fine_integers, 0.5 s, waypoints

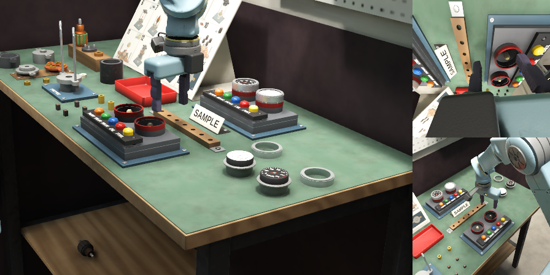R 548 -80 93, 0 0 -100, -98 -21 0, 56. Camera -102 -1146 496, 52 78 -36, 84 -55 3
54830,-7998,9261,-24429,19739,21,5629

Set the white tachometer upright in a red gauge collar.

58887,-23562,6536,-25075,18955,-38,5628
